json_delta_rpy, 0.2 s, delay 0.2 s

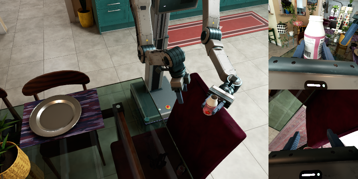R 714 -233 368, 26 23 -94, -76 64 -6, 74. L 823 -163 375, 44 -90 0, -90 -44 0, 41. Camera 1211 -626 1058, -64 20 -74, 30 95 -1

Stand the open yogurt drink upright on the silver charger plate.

{"right": {"position": {"x": 29.0, "y": 19.6, "z": 17.2}, "rotation": {"roll": 2.6, "pitch": -1.3, "yaw": -4.8}}, "left": {"grip": 0.33}}
